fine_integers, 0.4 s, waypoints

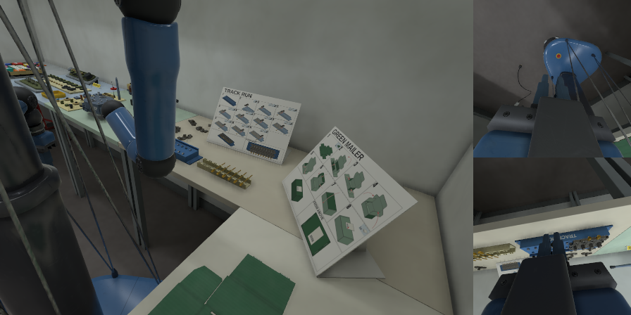R 422 -27 70, 46 -27 -85, 50 87 0, 8. L 185 220 89, 0 0 -100, 0 -100 0, 17. Base. Camera -417 -417 547, 87 2 -49, 7 -99 9
42237,-2678,6985,6676,25046,-1952,846,18525,21985,8877,-31411,0,21,1710,0,0,0

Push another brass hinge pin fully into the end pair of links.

44657,4026,5357,6674,25035,-1951,20,18513,21981,8875,-31415,0,4,1710,0,1,1
